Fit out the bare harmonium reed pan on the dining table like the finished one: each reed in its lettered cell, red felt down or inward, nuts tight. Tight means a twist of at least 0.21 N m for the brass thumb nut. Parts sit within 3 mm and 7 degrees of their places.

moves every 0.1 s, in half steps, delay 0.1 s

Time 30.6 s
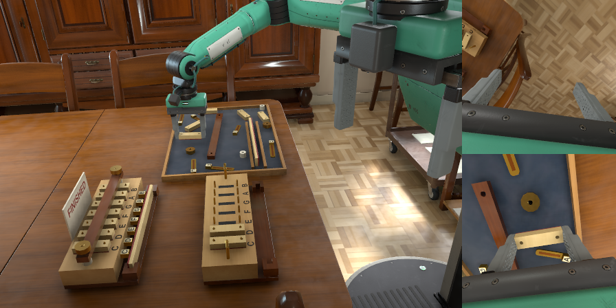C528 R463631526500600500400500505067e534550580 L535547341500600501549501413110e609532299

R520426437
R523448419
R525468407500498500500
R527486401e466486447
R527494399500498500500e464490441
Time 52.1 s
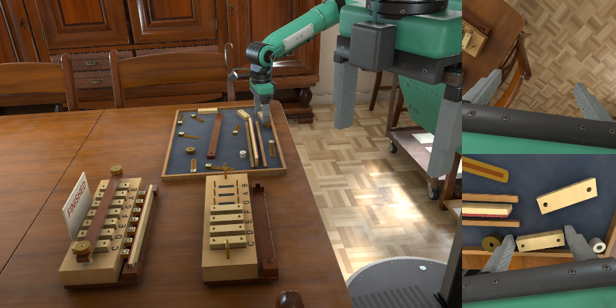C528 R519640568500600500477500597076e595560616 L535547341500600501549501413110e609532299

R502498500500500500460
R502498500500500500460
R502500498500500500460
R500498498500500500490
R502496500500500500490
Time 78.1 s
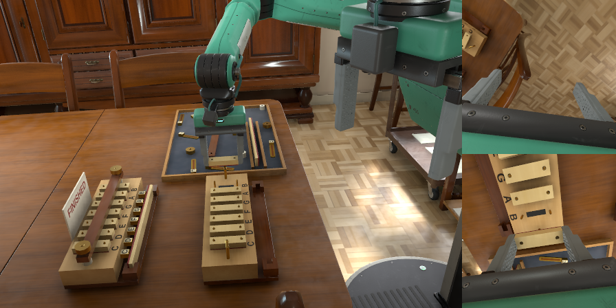C528 R489618455501600501400501499067e515539541 L535548340500600501549501413110e609531300

R502518496
R502510502
R502504502
hold
hold
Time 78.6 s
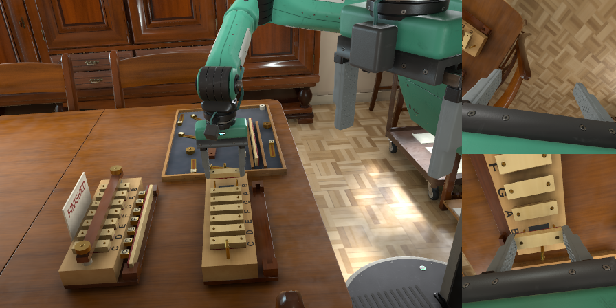C528 R489622452501600501400501499067e514541537 L535547340500600501549501413110e609531300

hold
hold
hold
R502498504
R502498506
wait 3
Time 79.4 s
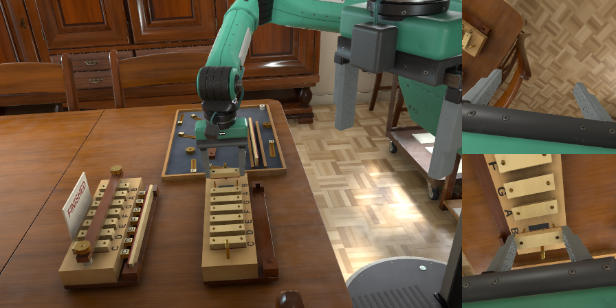C528 R489622452501600501400501499067e514541538 L535547340500600501549501413110e609531300

R502506500498498502500
R502514500
R502520502498500500500
R500520500
R500518500
R502518502
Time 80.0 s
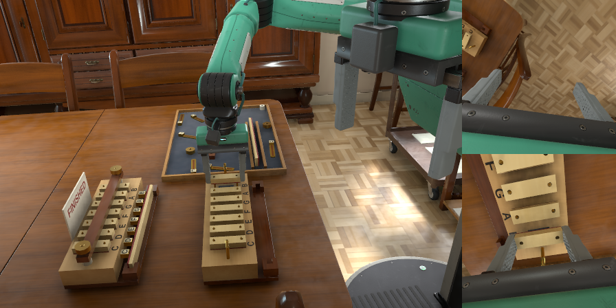C528 R489626452500600499400500498067e514543538 L535547340500600501549501413110e609531300

R502512502
R502506502
hold
hold
R502500502500500500510
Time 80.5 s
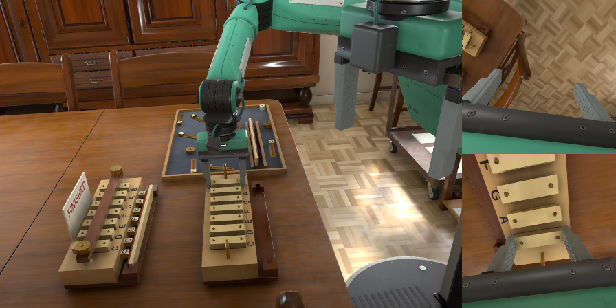C528 R489629452500600499400500498067e514545538 L535547340500600501549501413110e609531300

R502500502500500500509
hold
hold
R502490502
R502478502
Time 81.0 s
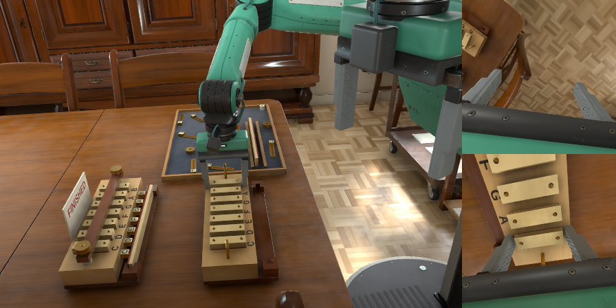C528 R490629452501600500400501498076e514545538 L535547340500600501549501413110e609531300

R502462504500502500500
R504450508500506500500
R505448520500514500460
R509458536500524500460
R510474546500532500460
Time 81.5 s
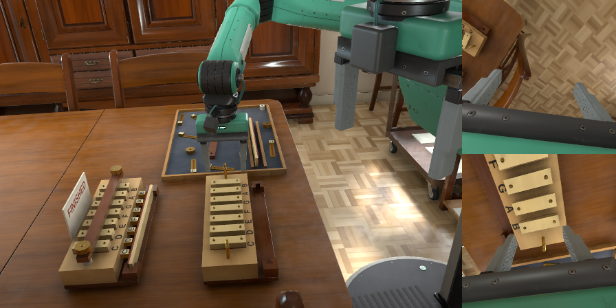C528 R490618456500600500400500509048e516539543 L535548340500600501549501413110e609531300

R510488550500536500479e515484540
R510498548500538500500
R512504548500538500500
R512508548500536500500
R510508550500536500500
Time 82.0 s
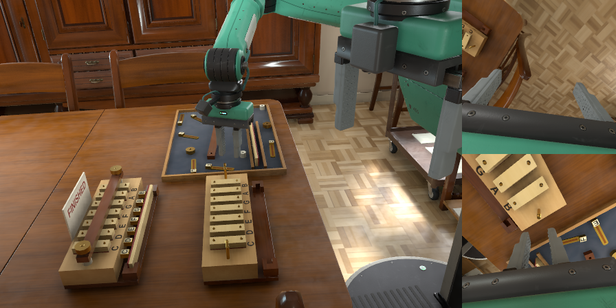C528 R493617468500600500408500539027e519536552 L535548340500600501549501413110e610531299

R510508550500538500500
R512508550500538500500
R512508548500536500500
R510508548500536500500
R510508548500536498500e519500533
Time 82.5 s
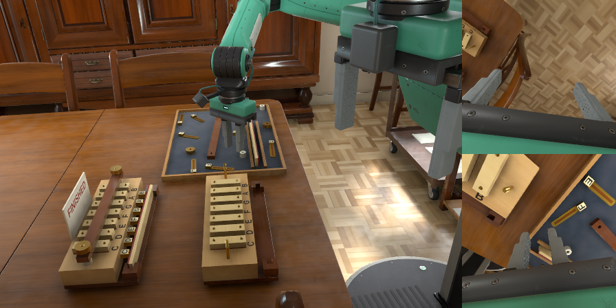C528 R496620481499600500427500569027e525537564 L535547340500600501549501413110e610531299

R510508548500536498500
R512508548500536500500
R512510550502536500500
R512510548502538500500
R510510548500538500500
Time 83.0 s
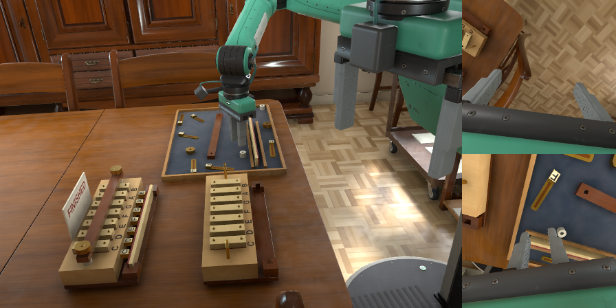C528 R498623494500600500455500589027e531538575 L535547340500600501549501413110e610531299

R510514548500536500500
R510518546500534500500
R509520538500528500500e517506521
R507520524500518500500
R506516512500510500500
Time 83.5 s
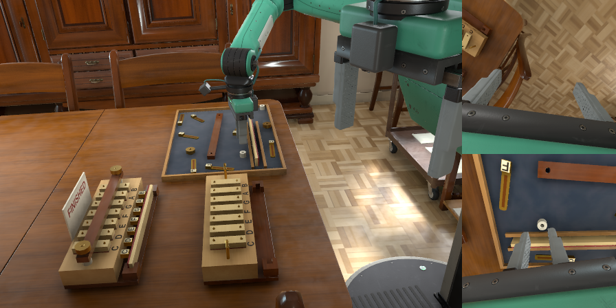C528 R501627505500600500484500599027e538541584 L535547341500600501549501413110e609531299

R504512506
R502506504
R502502502500500500500
hold
hold
hold
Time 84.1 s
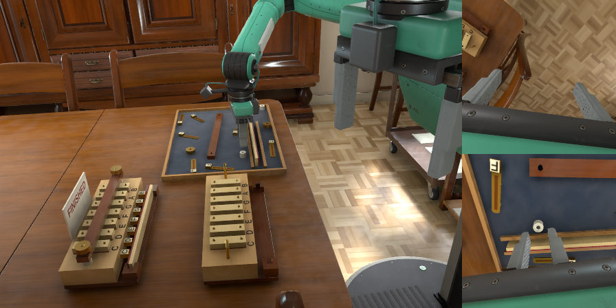C528 R501630506500600500487500599027e539542585 L535547340500600501549501413110e609531300

hold
R500498498
hold
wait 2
R502510500
R502522500
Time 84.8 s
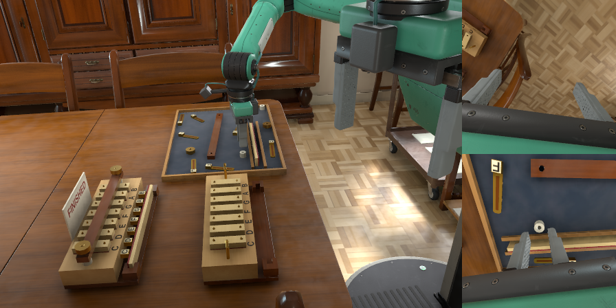C528 R501630506500600500487500599027e538542585 L535547340500600501549501413110e609531300

R502530500
R500532500
R500528500
R502520500
R502512502
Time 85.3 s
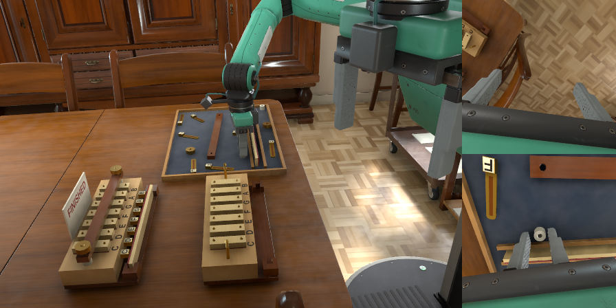C528 R501638506500600500487500599027e537545583 L535547340500600501549501413110e609531300

R502506502
R502502500
R502500500
hold
R502498500500500500472
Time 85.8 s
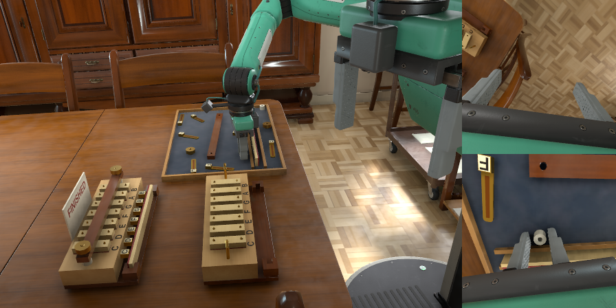C528 R501640506500600500487500599027e536546583 L535547340500600501549501413110e609531300

hold
hold
hold
R500496502
R500486502
R502470500
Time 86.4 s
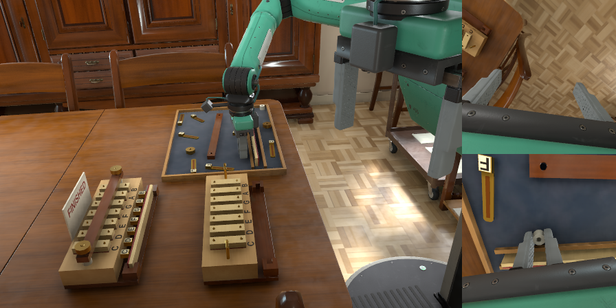C528 R501639506500600500487500599016e536546583 L535547340500600501549501413110e609531300

R502444490500498500500e500472494
R501424476500494500500
R498424452500488500500
R494436430500484500500
R493458412500480500500
